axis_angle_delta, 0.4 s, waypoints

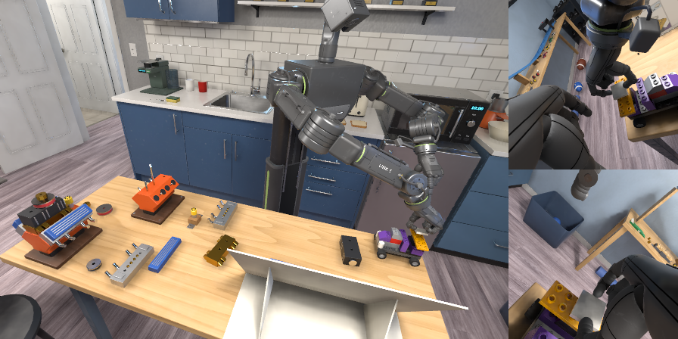R 582 25 956, 0 -1 -100, 70 72 -1, 17, tips 14 19 91, 15 58 92, 5 38 52, -8 35 47, -18 35 43. L 492 108 1041, 0 0 -100, -94 34 0, 54, tips 13 6 104, 13 -84 105, 5 -36 62, -8 -34 55, -18 -33 50. Base. Camera 840 -728 1508, -75 42 -51, 47 88 4

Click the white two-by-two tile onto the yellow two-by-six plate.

right position: 0.3 0.1 -0.7; rotation: 0.44 -0.83 0.33 0.5; gripper: 0.2; thumb: 0.0 0.4 -0.2; index: 0.1 -0.7 -0.3; middle: 0.0 -0.1 0.1; ring: 0.0 -0.1 0.1; little: 0.0 -0.1 0.1
left position: 0.0 0.0 0.0; rotation: 0.72 0.69 -0.09 0.2; gripper: 5.4; thumb: 0.0 0.0 0.0; index: 0.0 0.0 0.0; middle: 0.0 0.0 0.0; ring: 0.0 0.0 -0.1; little: 0.0 0.0 0.0
base: 0.0 0.0 0.0
